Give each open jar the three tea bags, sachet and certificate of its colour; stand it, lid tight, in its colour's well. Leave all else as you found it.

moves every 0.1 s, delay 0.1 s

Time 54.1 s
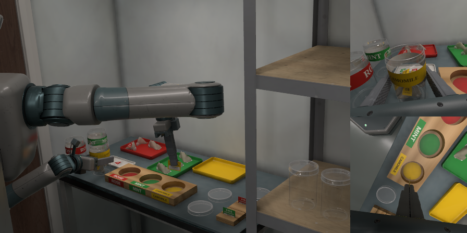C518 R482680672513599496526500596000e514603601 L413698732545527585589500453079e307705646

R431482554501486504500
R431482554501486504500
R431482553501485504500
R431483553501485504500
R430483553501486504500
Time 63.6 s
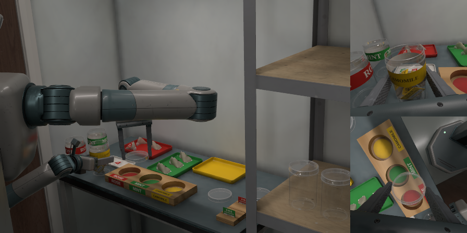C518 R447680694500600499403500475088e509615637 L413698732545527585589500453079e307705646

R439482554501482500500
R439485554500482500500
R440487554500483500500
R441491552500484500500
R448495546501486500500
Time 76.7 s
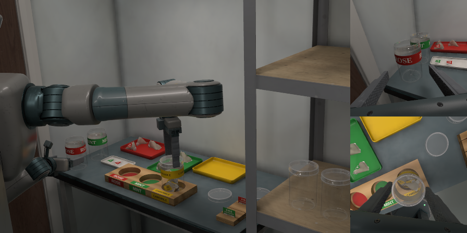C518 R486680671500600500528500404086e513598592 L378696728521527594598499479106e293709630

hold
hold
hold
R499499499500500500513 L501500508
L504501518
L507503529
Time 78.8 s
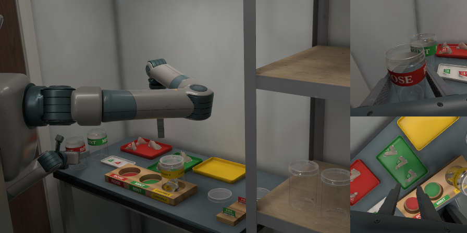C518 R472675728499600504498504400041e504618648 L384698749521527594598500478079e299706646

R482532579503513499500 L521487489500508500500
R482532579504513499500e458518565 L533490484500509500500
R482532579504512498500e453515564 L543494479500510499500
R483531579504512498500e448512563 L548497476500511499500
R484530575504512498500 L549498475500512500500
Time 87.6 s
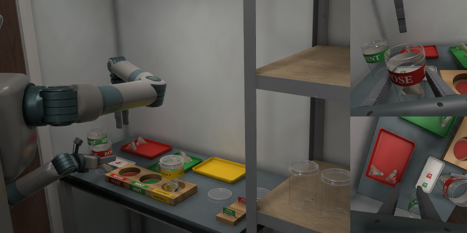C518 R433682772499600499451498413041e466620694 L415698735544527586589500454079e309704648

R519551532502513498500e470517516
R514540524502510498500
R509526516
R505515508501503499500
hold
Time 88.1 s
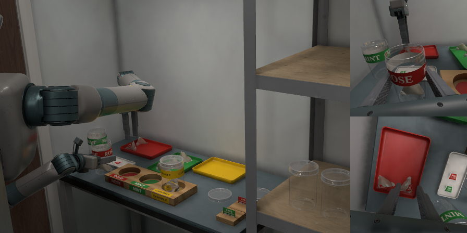C518 R438697782500600500441500420041e457625699 L415698735544527586589500454079e309704648

hold
hold
hold
hold
R499511499
R499524499500499500500
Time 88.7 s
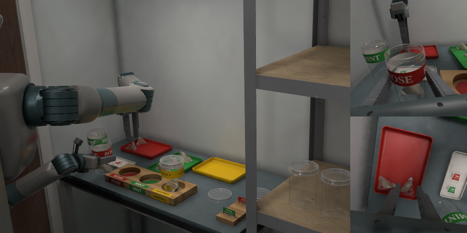C518 R439698782500600500440500420041e457626699 L415698735544527586589500454079e309704648

R499532499500498500500
R499532499
R499523499501498500500
R499513499501499500497
hold
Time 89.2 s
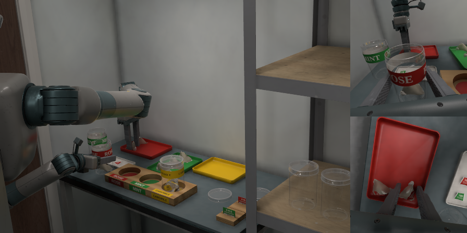C518 R439709782500600500442500418038e454631698 L415698735544527586589500454079e309704648

R499502499500500500497
hold
R499500499500500500497
hold
R499499499500500500497
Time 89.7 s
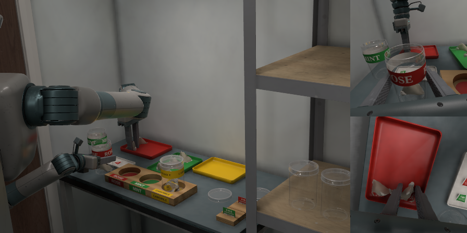C518 R439710782500600500442500418032e454632698 L415698735544527586589500454079e309704648

hold
hold
R498486498
R497473495500499500497
R493455487500496500496e521480493
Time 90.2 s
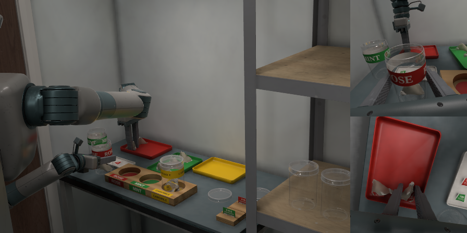C518 R439707782500600500442500418029e455630698 L415698735544527586589500454079e309704648

R489444476500493500508
R482439462500489500508
R477441450499485500500
R473445442499483500500
R471449437499481500508e533483478
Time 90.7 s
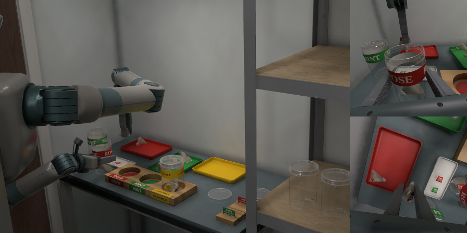C518 R432685768500600501455501411027e470623691 L415698735544527586589500454079e309704648

R469455433499481500500
R468462430499481500500
R467474429498481500508
R468487431498482500500
R473505442498486500500
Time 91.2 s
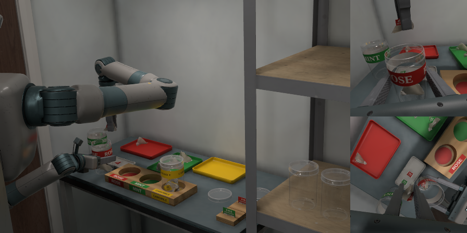C518 R420672741500600502480502402025e480619683 L415698735544527586589500454079e309704648

R479520456498490501500
R487534473499494501508e504517491
R492544485499496501500
R495549493
R496551497
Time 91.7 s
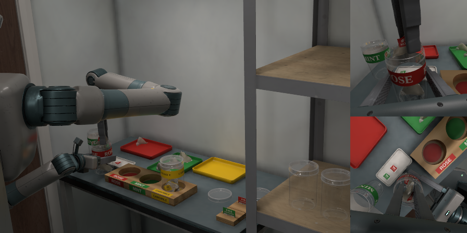C518 R415687730500600500489500401024e482626679 L415698735544527586589500454079e309704648

R495545499
R494535499501500500508
R495526499
hold
hold
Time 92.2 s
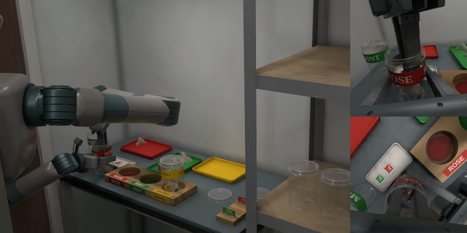C518 R414698730499600500490500401024e481633678 L415698735544527586589500454079e309704648

hold
hold
R499499499500500500510
hold
hold
hold
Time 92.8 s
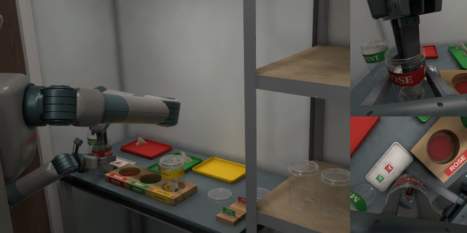C518 R414699730499600500490500401033e481633678 L415698735544527585589500454079e309704648

R499492499
R499480499
R499460499
R499440499e502469509
R503432505500497499500
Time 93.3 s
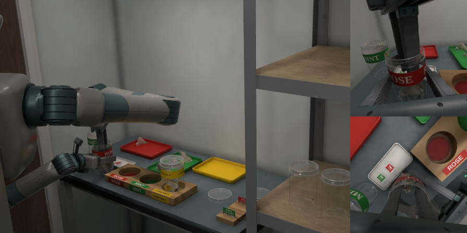C518 R414692730499600501489500401033e481629679 L415698735544527586589500454078e309704648

R508435515500493498500
R516451532501486497500
R525471550501479496500
R532490563502473495503
R536507571503469495500
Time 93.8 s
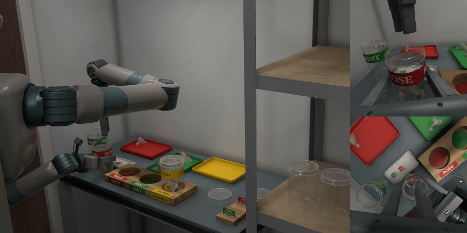C518 R419671741502600501506501400036e479618685 L415698735544527586589500454079e309704648

R537520573505467495500e482497517
R537530573506466495500
R536537572507466495500
R536540571507466495500
R534541569507467495500
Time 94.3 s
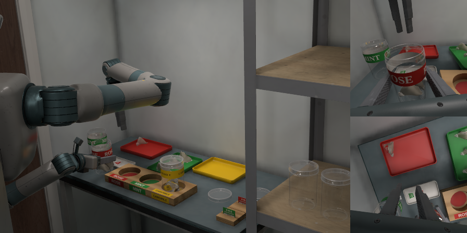C518 R435683773505599509553505415036e470619691 L415698735544527586589500454079e309704648

R533539565507468496500
R528534556507472496500
R522527543506478497500
R515518529505486498500
R508510515503492498500
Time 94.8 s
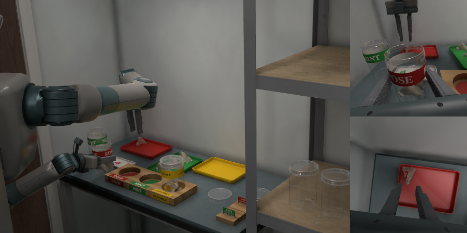C518 R445695794503598517578508438036e458623699 L415698735544527586589500454079e309704648

R503504506
hold
hold
hold
R499512499500499500500
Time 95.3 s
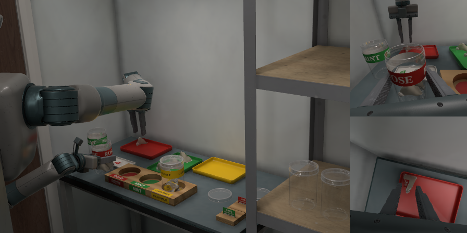C518 R446697796504598519581508442036e457623699 L415698735544527586589500454079e309704648

R499524499500497499500e490510503
R499533499500495499500e488514502
R498532499501495499500
R499523499
R499513499501498499497
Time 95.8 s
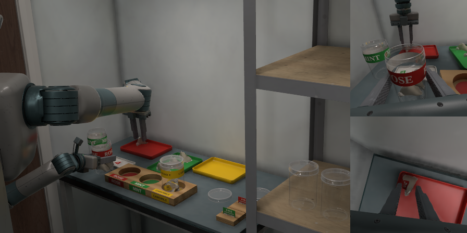C518 R446707797504598520584508447036e454628699 L415698735544527586589500454079e309704648

R499505499500499499496
R499502498500500500497
hold
R499501498
R499501498500500500497
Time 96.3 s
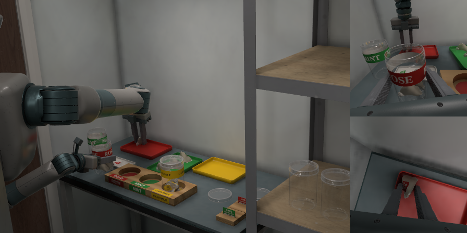C518 R446709797504598520585508447031e454629699 L415698735544527586589500454079e309704648

R499501498500500500496
hold
hold
R498488497
R497474494499500500497
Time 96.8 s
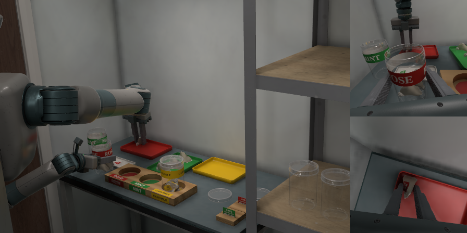C518 R446709796504598520585508447028e454629699 L415698735544527586589500454079e309704648

R491456484498500500496
R484446471497500500508
R476446455496500501500e537478482
R470450443495500501508e538478479
R466455434494500502500
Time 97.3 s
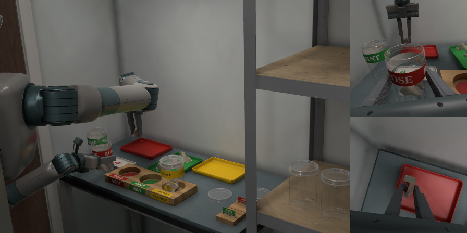C518 R441692787504598518585506447025e467621693 L415698735544527586589500454079e309704648

R464458430493500502500
R463461429492500502500
R463463428492500502500
R462468426492500502508e516490487
R461475425493500501500e514492488
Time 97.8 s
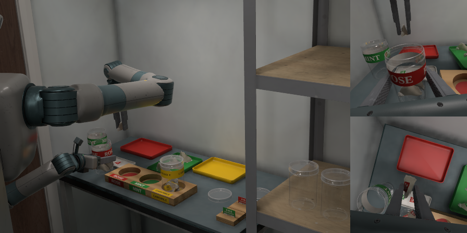C518 R426675757501600510584504447024e478616685 L415698735544527586589500454079e309704648

R461484425493500501500e510495491
R463493429493500501500
R469507441494500501500
R476521455495500501500
R485535472
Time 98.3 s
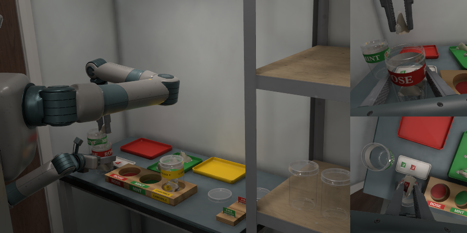C518 R413674732501600502584501446024e482616682 L415698735544527586589500454079e309704648

R491542485
R497540495499500501508
R500533500
R501521502
R500511501
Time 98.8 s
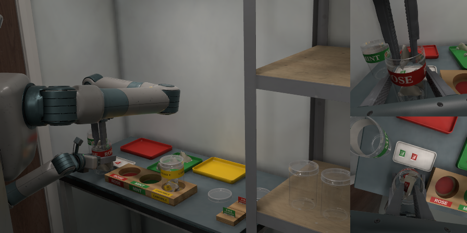C518 R412688729500600500584500446023e481624680 L415698735544527586589500454079e309704648

hold
hold
R499499499
hold
hold
hold
R499499499500500500510
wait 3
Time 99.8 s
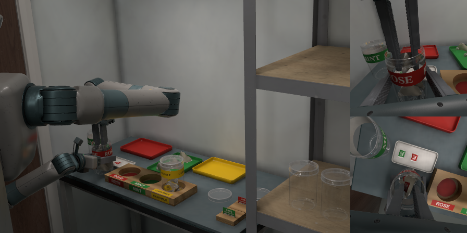C518 R412690729499600500584501446023e481625680 L415698735544527586589500454079e309704648

hold
hold
hold
hold
R499492499
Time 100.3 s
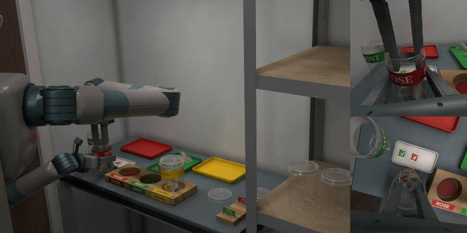C518 R412690729499600500584501446033e481625680 L415698735544527586589500454079e309704648

R499479499
R501464503
R505452509e501473506
R514455520500502499500
R524469533500503500500
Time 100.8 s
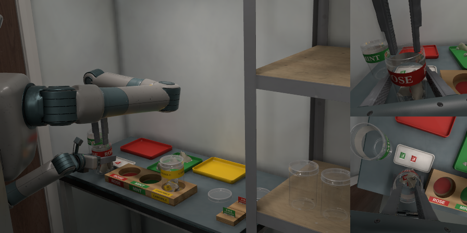C518 R415676733500600501584501445033e482618681 L415698735544527586589500454079e309704648

R529495539500505500497
R528522538500506500496
R521546529500506499500
R513562517500505499500
R506563507501504499500e495529497
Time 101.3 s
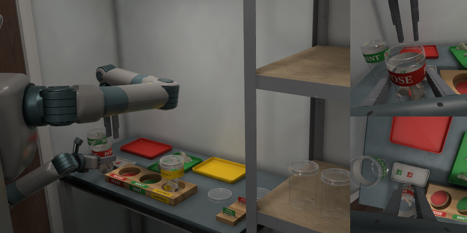C518 R424685745500600499580500440029e480621682 L415698735544527586589500454079e309704648

R502553502501503500500
R500535500501503500500
R499519499
hold
hold
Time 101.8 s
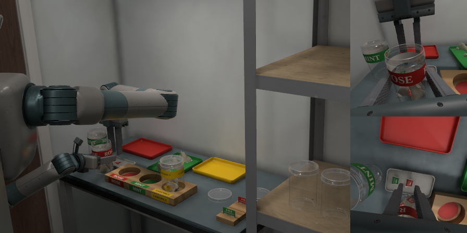C518 R424700746500600500578500437029e479628681 L415698735544527586589500454079e309704648

hold
hold
R499511499
R500522499500501499500
R500529499500502499500
R501528499
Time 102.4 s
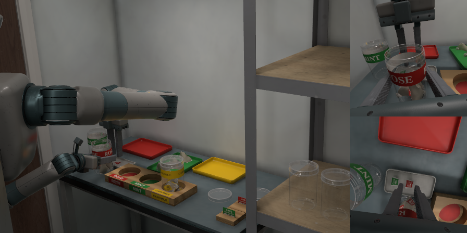C518 R424704746500600500577500437029e479631681 L415698735544527586589500454079e309704648

R500521499
R500512499501501500497
R499505499
R499502499500500500497
R499501499500500500500
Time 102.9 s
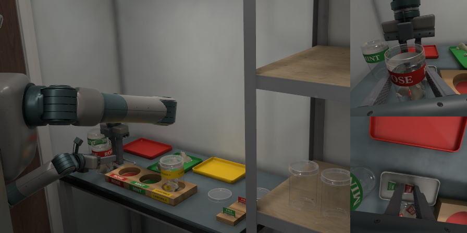C518 R425711746500600500576500435023e478633680 L415698735544527586589500454079e309704648

R499501499500500500497
hold
R499501499500500500497
hold
hold
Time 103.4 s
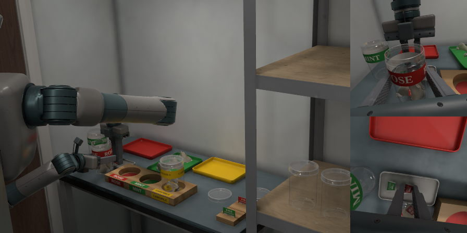C518 R425711746500600500576500435019e478633680 L415698735544527586589500454079e309704648

R498501499500500500497
hold
hold
R499490499
R499477499
R499457500e505478504
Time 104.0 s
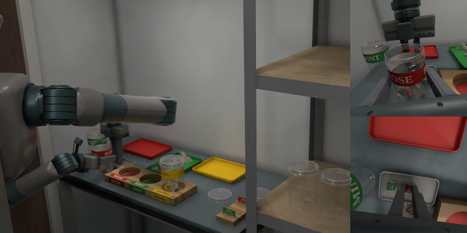C518 R425709746500600500576500435018e478633680 L415698735544527586589500454079e309704648

R499441499
R498430498
R496425495
R490428488
R483436480
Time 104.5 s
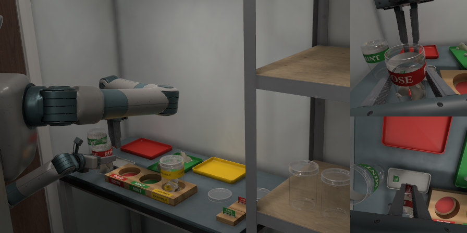C518 R424683745500600501576500435018e481620682 L415698735544527586589500454079e309704648

R475455470e501479503
R470475464
R472498466
R478518472
R485532482
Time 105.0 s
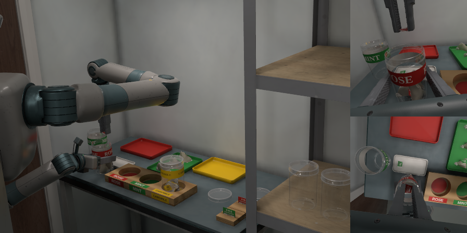C518 R414674733500600501576500435018e481617682 L415698735544527586589500454079e309704648

R491539490
R495536495
R498530497
R499519498
hold
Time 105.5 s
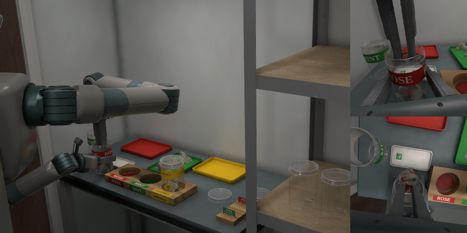C518 R413687730500600500576500435018e481624681 L415698735544527586589500454079e309704648

R499503499
hold
hold
hold
R499499499500500500510
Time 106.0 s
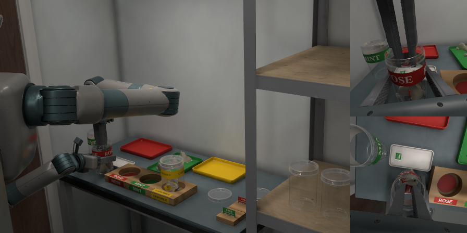C518 R413689730500600500576500435018e481625681 L415698735544527586589500454079e309704648

hold
hold
hold
R499492499
R499481499
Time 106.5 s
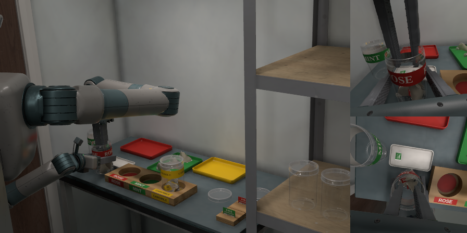C518 R413688730500600500576500435028e481625681 L415698735544527586589500454079e309704648

R504468496500498500500
R512459489500496500500
R526460479499491500500
R541470467498486501500e535479463
R554482458497482501497
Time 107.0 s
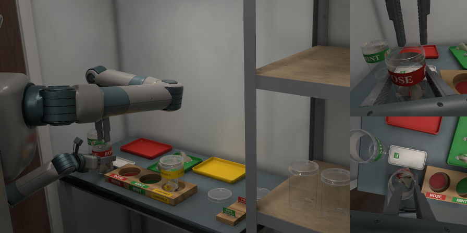C518 R420675725500600499581500442028e487617675 L415698735544527586589500454079e309704648

R561490453497480502500
R564494450497479502497
R564495449496478501500
R565495449496478501500
R565495449496478500500
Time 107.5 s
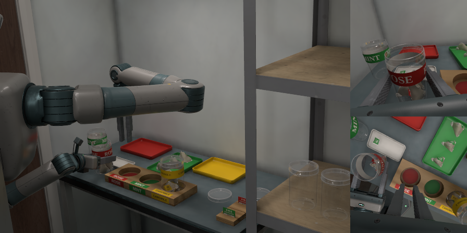C518 R445672707498600495595501468022e505613649 L415698735544527586589500454079e309703648

R566496449496478500500
R566496448496478500500
R566496449496477500500
R566496449496477500500
R566497449496478499500
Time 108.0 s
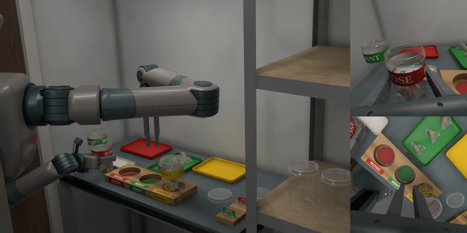C518 R475671685500599489600501501022e513607619 L415698735544527586589500454079e309703648

R566498449496478499500
R566500449496478499500
R566502449496477499500
R566507450496477498500e495486446
R565514451496477498500e493489451
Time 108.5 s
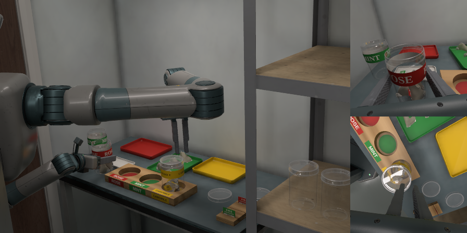C518 R500672667504599485596501528022e513599594 L415698735544527586589500454079e309704648

R564522452497477498500
R562528453497478498500
R561532453497478497500
R561534454497478497500
R559533456497478497500
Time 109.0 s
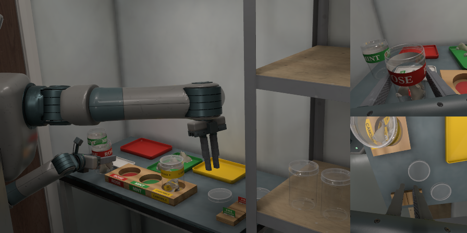C518 R526684649510598483583501556022e510595579 L415698735544527586589500454079e309704649

R556532459497479497500
R547527464498482497500
R537521472499486497500e497499491
R524513482500491498500
R513506490
